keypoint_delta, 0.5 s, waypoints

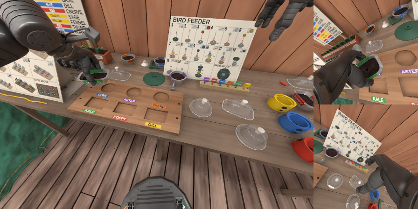R 266 72 299, -1 100 0, 35 0 94, 87, tips 15 -4 124, 23 98 126, 6 98 125, -10 40 66, -22 39 60. L -249 259 359, 0 100 0, 15 0 -99, 64, tips 15 -7 124, 24 -88 125, 6 -84 126, -10 -43 56, -22 -42 51. Base. Camera 394, 1 77 63, 100 -1 0

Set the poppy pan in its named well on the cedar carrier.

R638568510459501522543500478t500500500i500500500m500500499r500500500l501500500 L475536453471500517526499487t500487500i500505500m500507499r500501500l501501501 B500500500
